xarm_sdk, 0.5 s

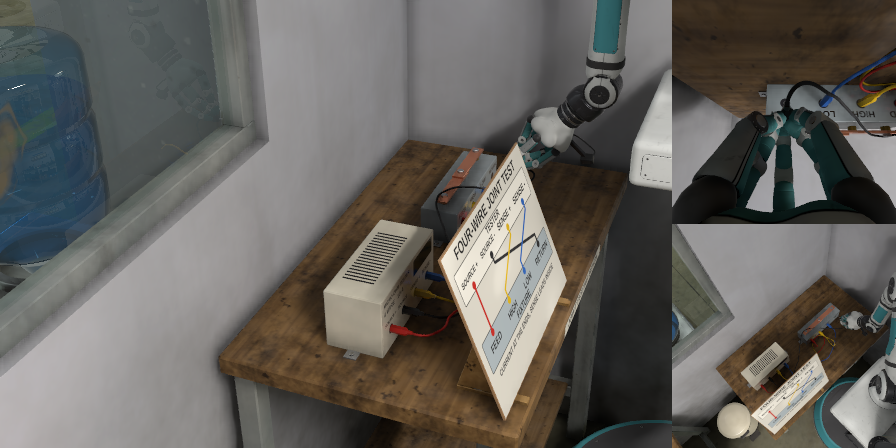R 463 -248 94, 67 1 -74, 59 60 54, 0, tips 0 -9 148, 17 1 150, 6 5 145, -4 4 150, -9 -5 152. Base. Camera -12 1611 1069, 38 -77 -51, -91 -42 -5
arm.set_servo_cartesian([462.7, -248.3, 93.8, 144.1, 23.2, 119.4])
arm.set_gripper_position(0)
arm.move_thumb(0.0, -9.5, 148.0)
arm.move_index(16.7, 1.3, 149.7)
arm.move_middle(5.8, 5.3, 144.8)
arm.move_ring(-3.8, 4.5, 150.0)
arm.move_little(-8.8, -4.5, 151.5)
base.move(0.0, 0.0, 0.0)

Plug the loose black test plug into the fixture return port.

arm.set_servo_cartesian([464.2, -250.7, 90.9, 144.2, 23.3, 119.5])
arm.move_thumb(0.0, 2.7, 141.2)
arm.move_index(-6.3, 2.3, 137.7)
arm.move_middle(-1.2, -1.6, 138.8)
arm.move_ring(8.1, -10.3, 140.0)
arm.move_little(13.2, 4.6, 139.5)
base.move(0.1, 0.0, 0.0)
